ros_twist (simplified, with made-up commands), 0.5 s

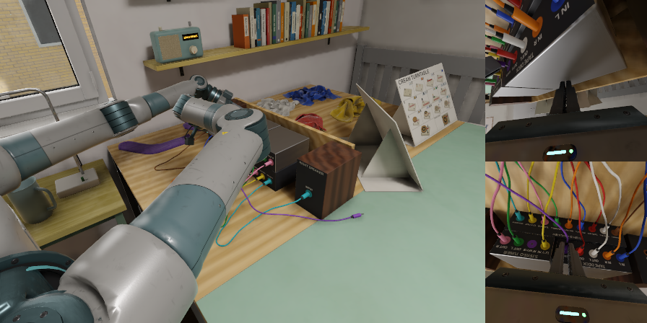R 791 108 129, 63 -22 -75, 33 94 -1, 10. L 940 125 175, 44 -70 -56, 85 53 1, 3. Base. Camera 98 -420 595, 69 50 -53, 56 -83 -7

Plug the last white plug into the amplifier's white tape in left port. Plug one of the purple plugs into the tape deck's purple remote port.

right_twist: {linear: {x: 0.024, y: -0.009, z: 0.000}, angular: {x: 0.00, y: 0.00, z: 0.00}}
right_gripper: {position: 0.000}
left_twist: {linear: {x: -0.001, y: 0.000, z: 0.000}, angular: {x: 0.00, y: 0.00, z: 0.00}}
left_gripper: {position: 0.007}
cmd_vel: {linear: {x: 0.000, y: 0.000}, angular: {z: 0.000}}
